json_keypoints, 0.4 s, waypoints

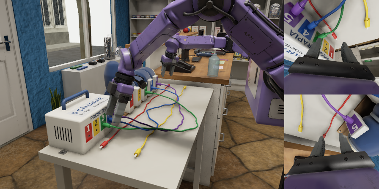R 539 -461 111, 20 -27 -94, 82 58 1, 44. L 593 210 106, 24 24 -94, -71 71 0, 61. Base. Camera 274 877 428, 29 -90 -32, -95 -30 0
{"right": {"points": [514.8, -428.6, 224.1, 512.5, -479.8, 111.0, 564.7, -442.8, 111.3]}, "left": {"points": [564.2, 181.5, 218.7, 564.9, 238.9, 105.8, 622.1, 181.6, 106.1]}, "base": [0.0, 0.0, 0.000]}

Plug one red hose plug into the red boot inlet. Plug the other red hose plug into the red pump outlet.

{"right": {"points": [521.0, -479.6, 210.6, 501.5, -528.1, 98.0, 562.9, -510.1, 97.8]}, "left": {"points": [576.3, 195.0, 194.7, 557.9, 249.6, 81.9, 630.8, 214.3, 82.1]}, "base": [0.1, 0.0, 0.000]}
